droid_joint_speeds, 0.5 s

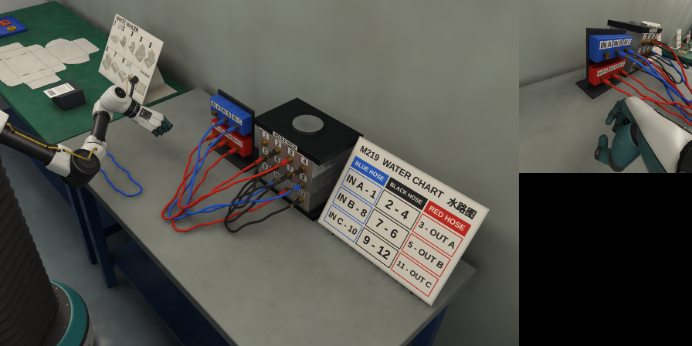R joints 5 49 99 5 -92 120, 427 -599 946, 44 -15 -89, -31 -95 0, 10, tips 18 29 107, 18 65 108, 6 43 74, -10 40 66, -21 39 60. Torso joints 363. Base. Camera -1094 -1069 2010, 77 5 -64, 7 -100 1

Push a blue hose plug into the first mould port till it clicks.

[-0.38, 0.17, 0.44, 0.19, 0.25, -0.16, 0.90, 0.000, 0.000, 0.000, 0.000, 0.000, 0.000, 0.000, 0.000, 0.000, 0.000, 0.000, 0.000, 0.000, 0.000, 0.000, 0.000, 0.000, 0.000, 0.000]
